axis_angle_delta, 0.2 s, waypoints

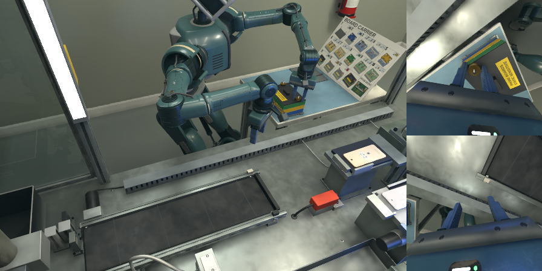R 401 -323 160, 0 -1 -100, -14 -99 1, 60. L 481 89 72, 0 0 -100, -100 4 0, 32. Base. Camera 555 -1099 894, -31 65 -69, 90 43 -1

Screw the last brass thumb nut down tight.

right position: 0.0 0.0 0.0; rotation: 0.72 -0.25 0.65 0.1
left position: 0.0 0.0 0.0; rotation: 0.27 0.34 0.90 0.2
base: 0.0 0.0 0.0
